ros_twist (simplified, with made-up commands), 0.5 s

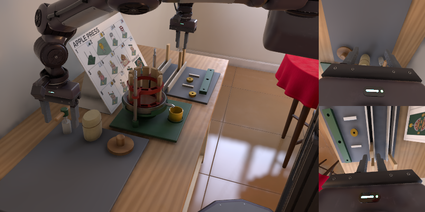R 500 -406 153, -1 0 -100, 100 6 -1, 24. L 602 299 154, 0 0 -100, 99 17 0, 74. Base. Camera 99 827 663, 31 -78 -55, -92 -40 5

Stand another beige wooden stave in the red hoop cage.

right_twist: {linear: {x: -0.001, y: -0.004, z: -0.014}, angular: {x: 0.00, y: 0.00, z: 0.00}}
right_gripper: {position: 0.024}
left_twist: {linear: {x: 0.000, y: 0.000, z: 0.000}, angular: {x: 0.00, y: 0.00, z: 0.00}}
left_gripper: {position: 0.074}
cmd_vel: {linear: {x: 0.000, y: 0.000}, angular: {z: 0.000}}
